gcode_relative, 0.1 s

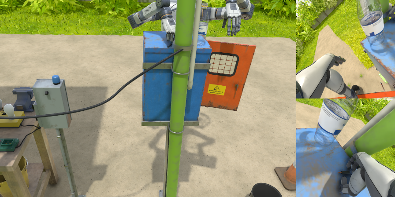R 547 -120 1516, 1 1 -100, 91 42 1, 19, tips 17 24 106, 17 71 107, 6 44 74, -10 41 66, -21 39 60. L 465 185 1575, 0 0 -100, -100 0 0, 96, tips 15 12 123, 21 -106 124, 4 -106 125, -13 -107 122, -28 -104 102. Camera 1777 -324 2029, -82 5 -57, 4 100 3

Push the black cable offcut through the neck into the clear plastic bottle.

T1 G91 G1 X0.0 Y0.0 Z0.0 A0.0 B0.0 C0.0 S18.4
T1 M100 (thumb) 0.7 3.1 0.3
T1 M100 (index) 0.0 -2.4 -0.3
